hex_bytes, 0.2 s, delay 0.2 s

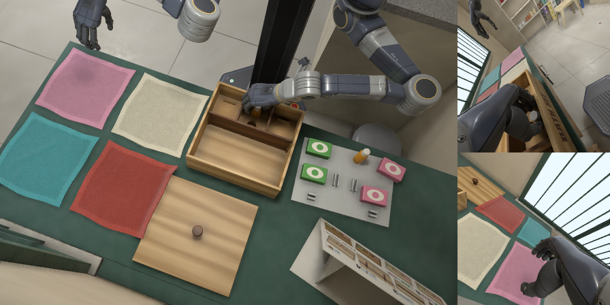R -309 887 694, 0 100 0, -40 0 -91, 62, tips 15 8 125, 21 85 125, 4 86 125, -12 86 122, -28 89 109. L 165 1040 569, -1 100 0, 94 1 -33, 29, tips 15 -24 124, 21 -68 125, 4 -68 125, -13 -68 121, -27 -68 109. Base. Camera 1130, 6 93 36, 100 -7 0

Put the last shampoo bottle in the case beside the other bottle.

80080080080080080058D8008008008008008008008008008008008008008008007FD7FB786800800800B238008008008008008007FF7F2801800800800800800800800800800
